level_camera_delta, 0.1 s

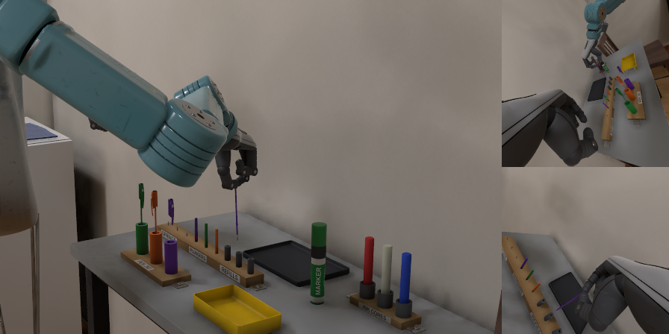R -19 432 1466, 7 99 9, 60 -11 80, 0, tips 17 37 106, 19 51 107, 7 44 66. L -282 377 1681, 11 99 -3, -96 11 26, 5, tips 18 -32 106, 18 -61 108, 6 -43 74. Base. Camera 1384, 0 26 97, 100 -1 0

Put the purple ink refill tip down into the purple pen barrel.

R473458497500499501500t500502500i500498499m500500501 L500500500500500500501t500500500i500501500m500500500 B500500500
